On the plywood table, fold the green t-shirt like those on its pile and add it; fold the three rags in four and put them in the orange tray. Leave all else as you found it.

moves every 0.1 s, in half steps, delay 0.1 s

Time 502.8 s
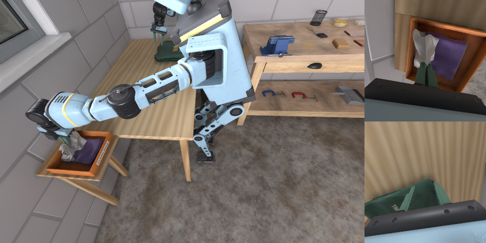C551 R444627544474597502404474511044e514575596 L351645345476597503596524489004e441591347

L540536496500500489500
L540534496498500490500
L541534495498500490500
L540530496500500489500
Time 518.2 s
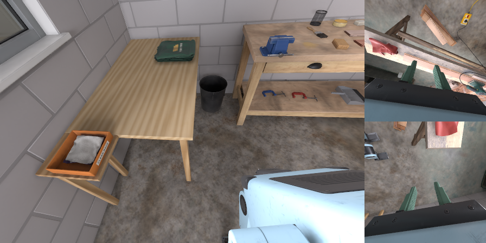C551 R512627137503597474508474404044e447575195 L662611149503594466600500508043e726580201

B512491502
B521484503
B530477504
B536472505
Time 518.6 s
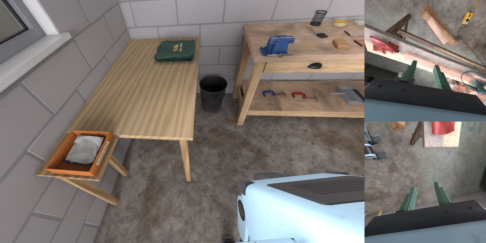C551 R509626130503597474509474404044e444575190 L659611143503594466600500509043e724580197

B541469505
B544467506
B545466506
B543467506
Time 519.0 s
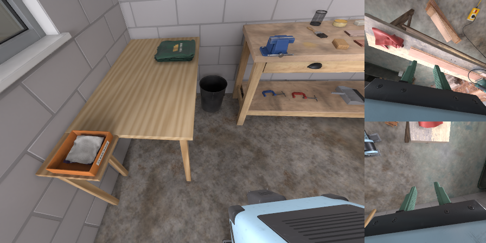C551 R499626110503597474510474404044e433575170 L648611125503594466599500510043e713580181

B540470505
B534474505
B528479504
B519486503
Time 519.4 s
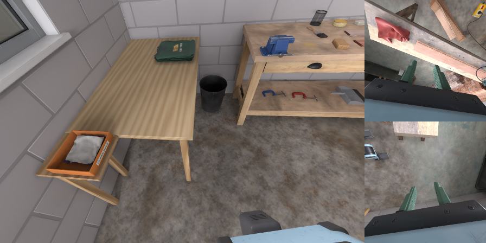C551 R489627090504597475512474404044e423575149 L638612108504594466599500512043e702580165

B510492501
hold
hold
hold
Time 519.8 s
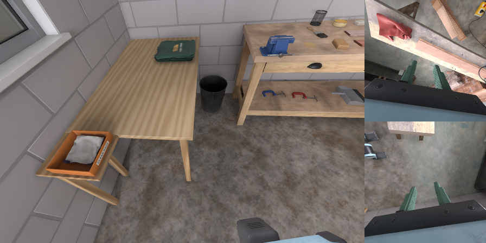C551 R487627086504597475512474404044e419575142 L636612104504594466599500512043e698580160

hold
hold
hold
hold
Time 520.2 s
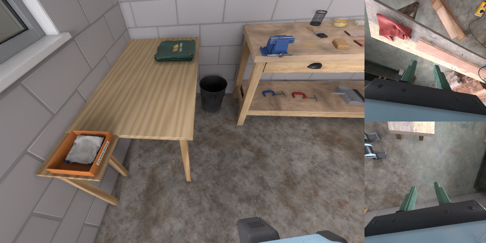C551 R487627086504597475512474404044e419575142 L636612104504594466599500512043e698580160

R516508491502506499500
R531518482503514497497
R549528472505520496500
R558534468507526495500
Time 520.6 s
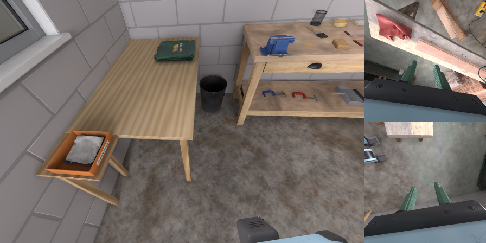C551 R492629084504597476505476403041e422574138 L636611105504594466599500512043e698580160

R564536467507528495500
R564538467507528495500
R565540469506528493500e561494434
R566542471506530493500
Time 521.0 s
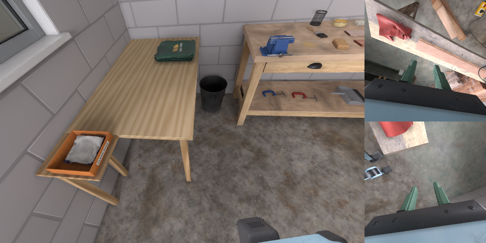C551 R506637077503598481484481403041e433572122 L636611105504594466599500512043e698580160

R565542474507530495500
R566544477507528495497
R565544480507526495500
R565546480505522496500
